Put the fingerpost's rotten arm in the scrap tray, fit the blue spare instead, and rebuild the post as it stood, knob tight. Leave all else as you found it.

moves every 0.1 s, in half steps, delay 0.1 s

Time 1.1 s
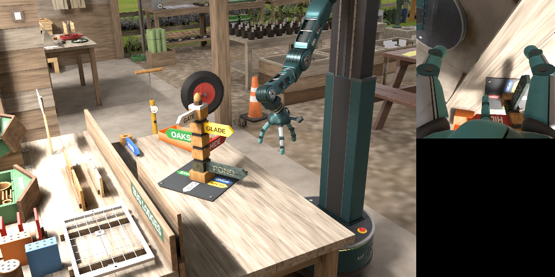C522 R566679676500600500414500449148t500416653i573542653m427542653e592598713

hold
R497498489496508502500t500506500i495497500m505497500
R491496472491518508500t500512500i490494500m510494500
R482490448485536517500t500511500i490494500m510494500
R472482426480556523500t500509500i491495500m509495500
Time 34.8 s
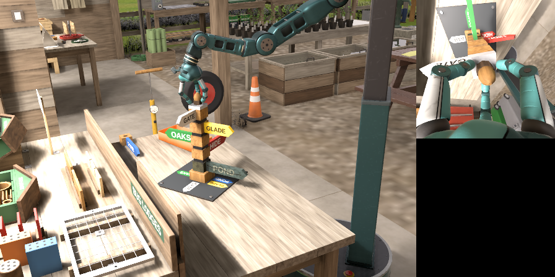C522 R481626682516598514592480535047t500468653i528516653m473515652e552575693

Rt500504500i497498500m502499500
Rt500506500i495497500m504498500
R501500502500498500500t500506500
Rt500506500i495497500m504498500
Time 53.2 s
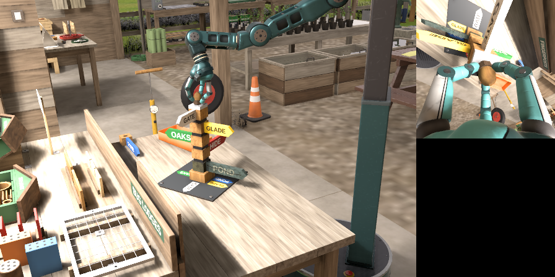C522 R482626682480598509427479566029t500477652i519511651m479512651e546566697

hold
R499500503500502500500t500521490i476486486m525486486
R499500503500504500500t500507497i491495496m509495496
R499500503502506499500t500499500i501500500m499500500
R499500503502512499500t500499500
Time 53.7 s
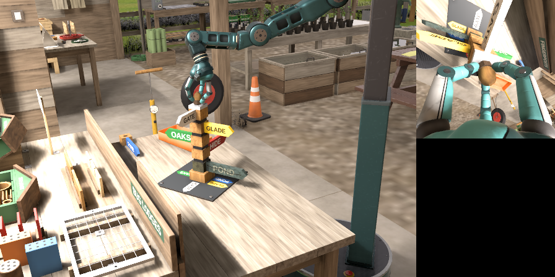C522 R482626682480598508428480566030t500477652i519511651m479512652e546566698

R499500503500544500500t500499500i501501500m499501500
R498500501500578500500t500499500i501501500m498501500
R496500500500600500500t500496499i504502500m496502500
R495502498500610500500t500496499i505503500
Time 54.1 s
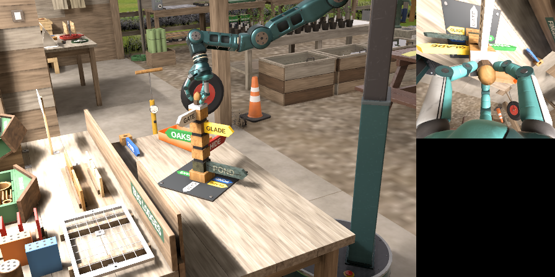C522 R482626682484598515452479585036t500473653i522513652m477513652e548569698

R497502497500614500500t500495500
R497500499500614500500t500498501i503502501m498501501
R497498499501614502500
R498500501501614502500
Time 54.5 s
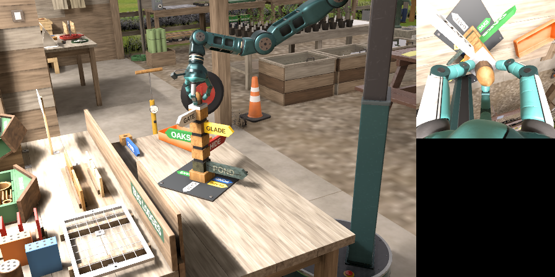C522 R481626682501598522532479592045t500468652i526515652m474515652e551575696

R498500501500606500500
R498500501500592500500
R497500499501556502500
hold
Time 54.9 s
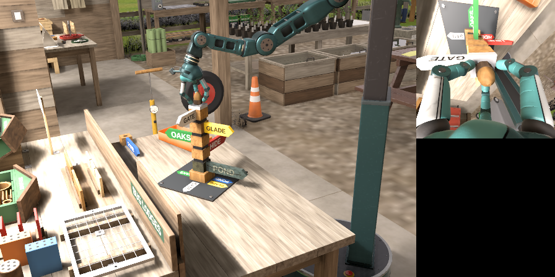C522 R481626682516598515588479542046t500469653i527516653m473516653e552575694

R502500499500502500500
hold
Rt500504500i497498500m503498500
Rt500506500i495497500m505497500
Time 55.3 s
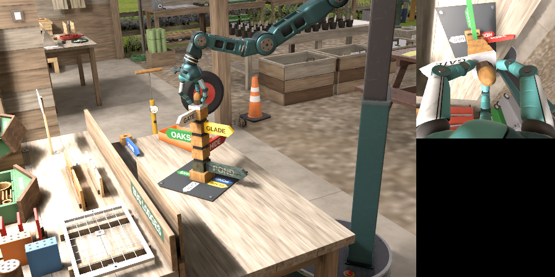C522 R481626682517598514592479535046t500469653i527516653m473516653e552575693

Rt500506500
R501500502500498500500t500506500i495497500m505497500
R501500502500496500500i495497500m501499500
R500500500500496500500t500507497i491495496m511494495
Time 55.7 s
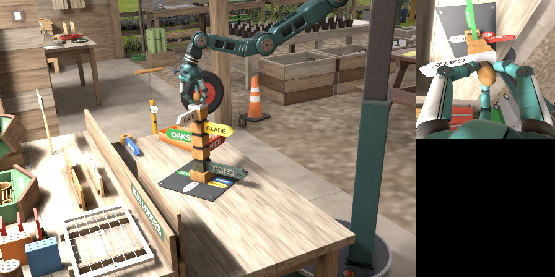C522 R481626682517598514591479536034t500476653i522513653m477513653e552575693

R500500500500490500500t500515493i482490490m520488489
R502500499500464500500t500516492i480489489m522487488
R504500499500434500500t500514494i483490491m520488490
R504498499500414500500t500515492i482490490m522487488
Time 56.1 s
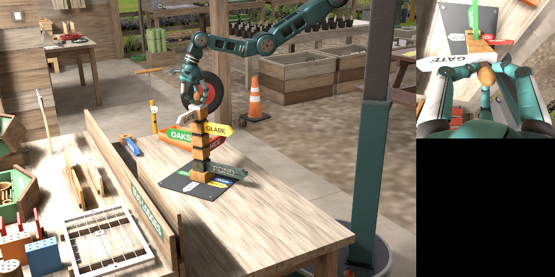C522 R481626682513598517582479553030t500478652i519511651m478513652e552575694

R504498500499406498500t500518491i479488488m525485486
R504500500499404498500t500516493i481489490m522487488
R505498502499404498500t500519490i477487486m526485484
R506498504499404498500t500522488i474485483m529483481
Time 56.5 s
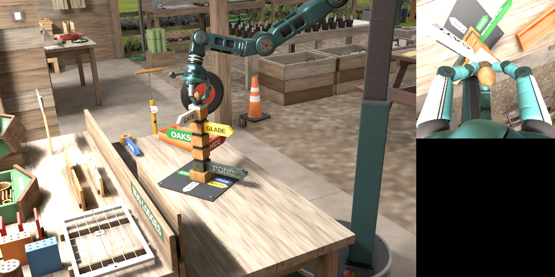C522 R481626682499597522529479593030t500478652i519511651m478512652e552575696

R506500504499404498500t500523488i473484482m531482480
R506498504500404500500t500524487i472484482m531481479
R505498507500404500500i471484481m533481478
R503498507499410498500
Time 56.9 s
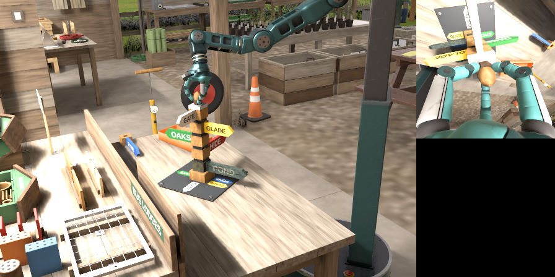C522 R482626682484597516460479589029t500478651i519511651m479512652e549572697

R503498507501422497500
R502500506501454497500
R502500506502484499500
R501498504502498499500
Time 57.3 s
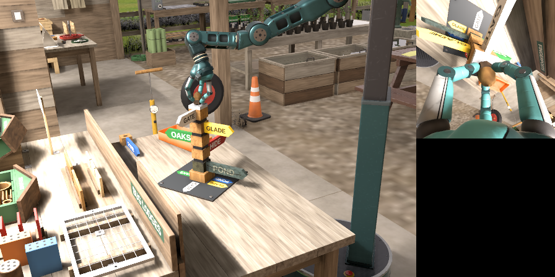C522 R482626682479598507424480562029t500478651i519511651m479512652e546565698

hold
hold
Rt500518491i478488487m525485485
R500500506502504499500t500506497i492496496m509494496
R500500504502506499500t500499500i501500500m499500500
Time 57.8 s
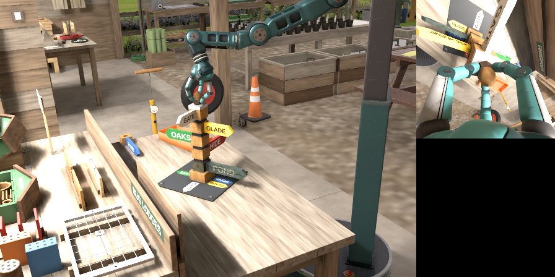C522 R482626682479598507424479561029t500478651i519511651m479512652e546565697

R500500504502512499500t500499500
R500500504500538500500t500499500i501501500m499501500
R499500503500568500500t500498500i501501500m499501500
R498500501502586499500t500495500i504502500m496502500
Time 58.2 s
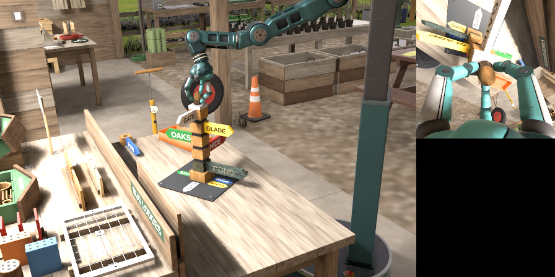C522 R482626682481598510432479571034t500475652i521512651m477513652e547566698

R497500497500594500500t500494500i505503501
R495502498501598502500t500495500
R495500498501598502500
R497500499500596500500t500499500
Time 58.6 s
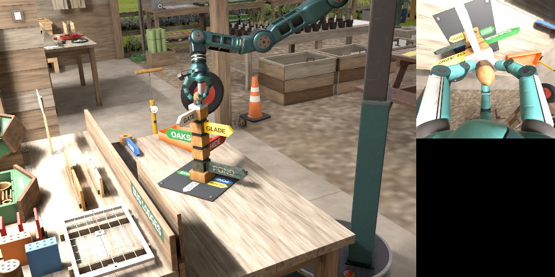C522 R482626682492598520493479597044t500469652i526515652m474515652e550573697

R498500501500596500500t500501500
R498500501500596500500
R498500501501596502500
R498500501501590502500
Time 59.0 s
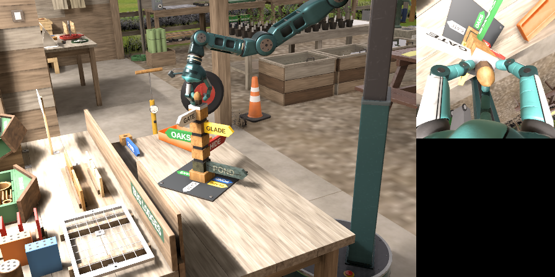C522 R481626682508598521559479578046t500469652i527515652m473515652e552575695

R497500499500578500500
R497498499500546500500
R500500500501516502500
hold
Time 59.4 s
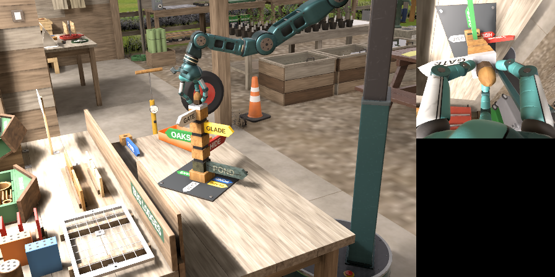C522 R481626682517598514591479536045t500469652i527515652m473515652e551574693

hold
Rt500502500i498499500m502499500
Rt500508500i496498500m504498500
R500500500499498498500t500504500
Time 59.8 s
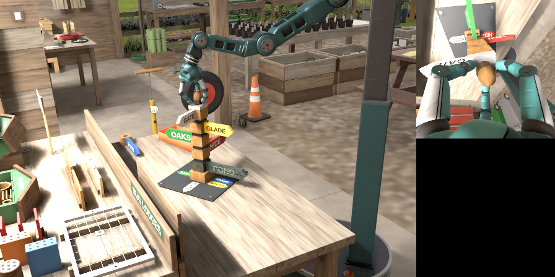C522 R481626682516598514592480534045t500469652i526515652m473515652e552575693

R500500500499496498500t500504500i496498500m504498500
R500498500500496500500t500499500i496498500m504498500
R501498502500490500500i496498500m501500500
R502500499500462500500t500508497i490494496m511494495
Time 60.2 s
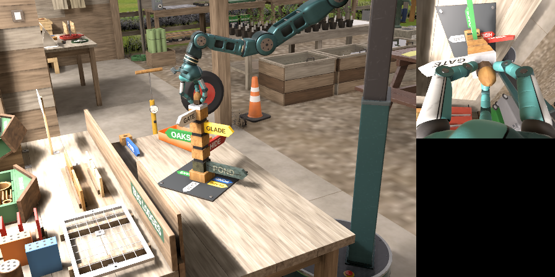C522 R481626682517598514591479536036t500474652i522513652m477513653e552574693

R502500499500432500500t500515494i483490491m519489490
R502500499500414500500t500516493i481489489m521488489
R503500501500406500500t500518492i478487487m523487487
R503498501498402501500t500520490i475486484m527485484
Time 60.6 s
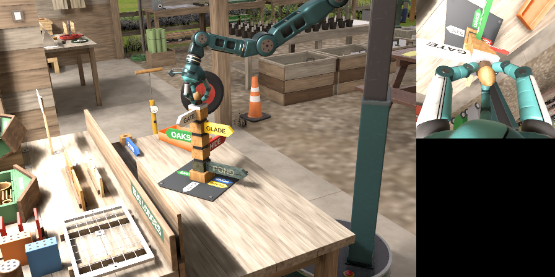C522 R481626682509597521567479572031t500476651i520511652m479512652e552576695

R503498503497400499500t500523489i472484481m530483481
R503498503499400498500t500526486i469482477m533481477
R503498503500402500500t500528484i466480474m535480474
R501498504499402498500
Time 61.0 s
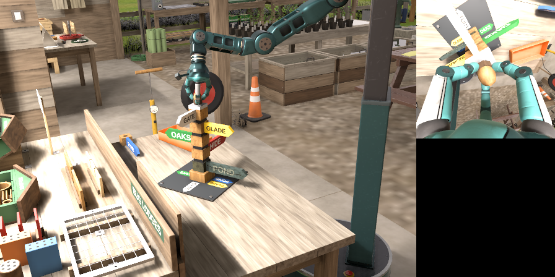C522 R482626682491597520491479597030t500477651i519511651m479512652e551574697

R502498506501402497500
R502498506502408499500
R502498506499420498500
R501498504499452498500
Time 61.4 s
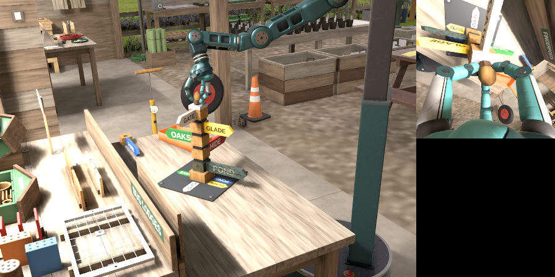C522 R482626682479597509430479569029t500477651i519511651m480512651e547568698

hold
R501498502502498499500t500523489i471484481m530484481
Rt500522489i472484481m529484481
Rt500518492i477487486m524487486
